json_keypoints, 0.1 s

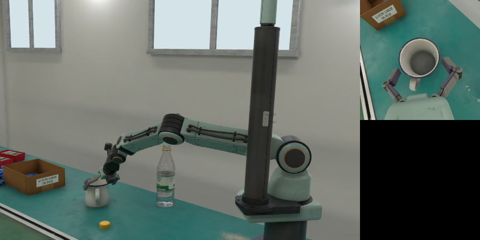R 430 470 70, 61 33 -72, 47 -88 0, 92. Camera -770 408 498, 97 -17 -16, -17 -99 3
{"arm": {"points": [356.4, 430.6, 156.1, 403.2, 519.5, 69.9, 455.9, 420.9, 69.5]}}

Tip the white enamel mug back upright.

{"arm": {"points": [343.1, 423.7, 203.9, 380.8, 507.1, 108.3, 433.6, 408.3, 108.5]}}
